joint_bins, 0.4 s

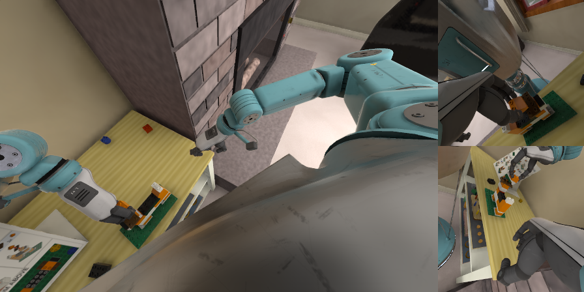R joints 68 59 -89 134 55 -46 9, 341 -121 831, 0 0 -100, 34 94 0, 30, tips 16 16 107, 16 78 108, 6 43 74. L joints 66 47 -66 121 107 -95 -81, 301 164 897, 0 0 -100, 90 44 0, 26, tips 16 -25 124, 23 -66 125, 6 -66 125. Torso joints 270. Base. Camera 137 -34 1305, 40 -25 -88, -53 -85 0

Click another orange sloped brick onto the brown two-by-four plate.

128 128 128 128 128 128 128 80 128 128 128 128 128 128 128 128 128 121 133 126 133 122 129 120 29 128 128 128 128 128 128 128 128 128 128 128 128 128
